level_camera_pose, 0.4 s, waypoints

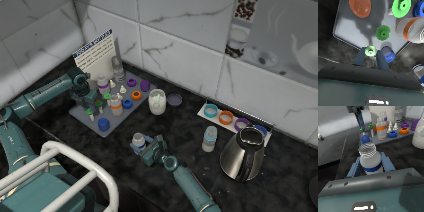R -109 929 583, -70 26 66, 68 0 73, 53. L -344 913 752, 0 100 0, 94 0 -33, 32. Base. Camera 998, -2 77 64, 100 2 0
R473732396430526566568500573053 L414728438500600500594500467032 B500500500

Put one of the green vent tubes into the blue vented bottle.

R473732396430526566569500573046 L414728438500600500594500467028
